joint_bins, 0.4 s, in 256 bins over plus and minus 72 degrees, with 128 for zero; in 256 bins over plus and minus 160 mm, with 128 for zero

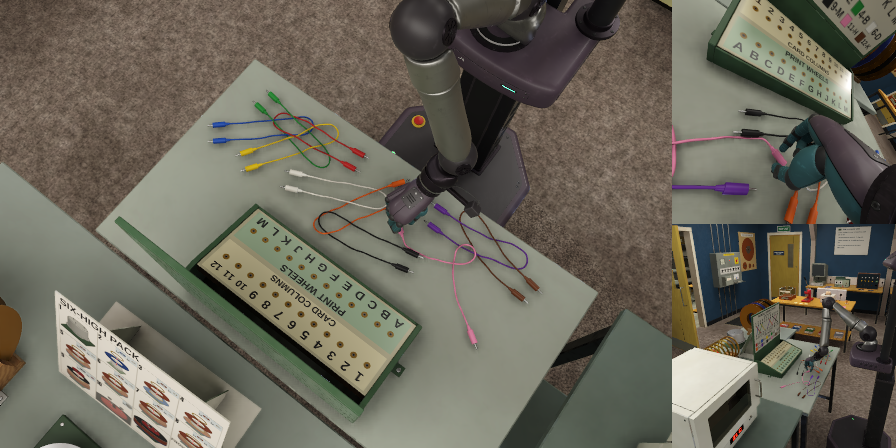R joints 7 59 25 123 45 -50 -25, 458 63 851, 0 0 -100, 94 -34 0, 9, tips 16 30 124, 15 64 125, 6 43 71, -10 40 63, -21 39 57. Torso joints 790. Base. Camera 908 222 2192, -25 -20 -95, -61 80 -1

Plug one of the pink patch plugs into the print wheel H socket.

122 128 127 126 138 123 123 25 128 128 128 128 128 128 128 127 129 128 128 129 128 128 129 128 128 128 128
